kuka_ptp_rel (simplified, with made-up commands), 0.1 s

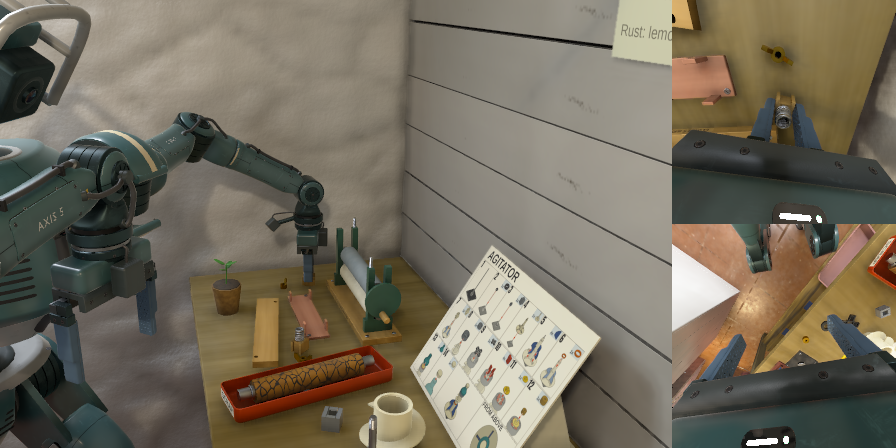R joints 105 27 -79 126 111 -96 102, 283 -58 276, 0 0 -100, 0 100 0, 110. L joints 77 110 -112 70 108 -60 -22, 133 730 28, 0 0 -100, -40 92 0, 25. Torso joints 248. Base. Camera 809 -575 675, -40 86 -33, 91 42 1

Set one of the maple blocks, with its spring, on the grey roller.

L: GRIP(0.0)
